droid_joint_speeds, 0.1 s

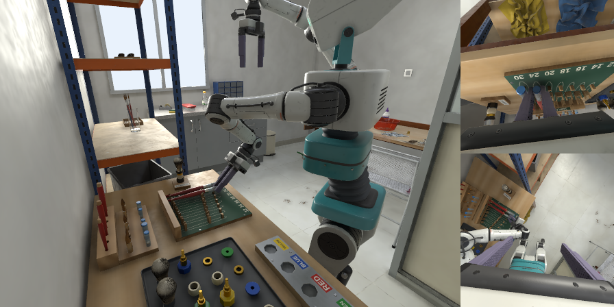R joints 146 -4 -123 44 152 -111 42, 440 -28 1338, 0 0 -100, 0 -100 0, 128. L joints 87 12 -126 98 63 -96 -20, 453 216 836, 29 64 -71, -91 41 -1, 18. Torso joints 398. Base. Camera -148 869 1316, 59 -73 -34, -78 -62 -2

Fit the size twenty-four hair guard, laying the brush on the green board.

[0.00, -0.01, 0.00, -0.01, 0.00, 0.00, 0.00, 0.00, 0.00, 0.00, 0.00, 0.00, 0.00, 0.00, 0.00, 0.74, 0.000, 0.000, 0.000, 0.00]
